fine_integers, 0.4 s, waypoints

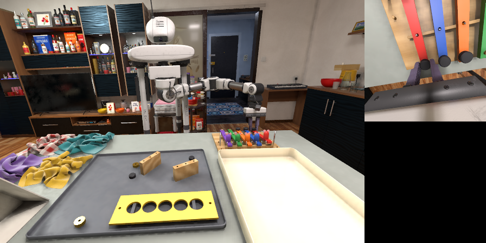R 550 450 46, 10 -3 -99, -24 -97 0, 24. Base. Camera 1324 -146 411, -92 21 -33, 23 97 -4
55012,45044,4570,30997,-3736,1585,2444,0,0,0

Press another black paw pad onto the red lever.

55120,45059,3464,30902,-3730,2534,42,-3,1,0
